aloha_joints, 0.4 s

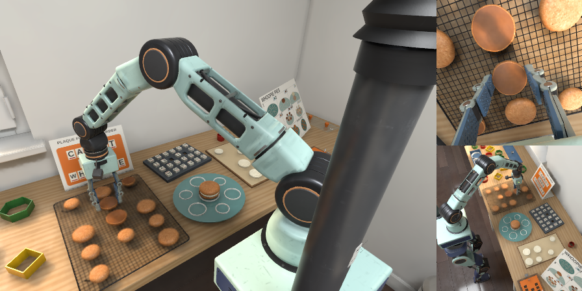R joints -23 55 4 77 -4 48 28, 575 257 45, 1 1 -100, 0 100 1, 56. Torso joints 425. Base. Camera -157 360 647, 69 -53 -50, -59 -80 3
[-0.399, 0.956, 0.066, 1.336, -0.067, 0.841, 0.485, 0.40, 0.425, 0.000, 0.000, 0.000]

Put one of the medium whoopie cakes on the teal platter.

[-0.398, 0.951, 0.066, 1.337, -0.067, 0.846, 0.485, 0.37, 0.425, 0.000, 0.000, 0.000]
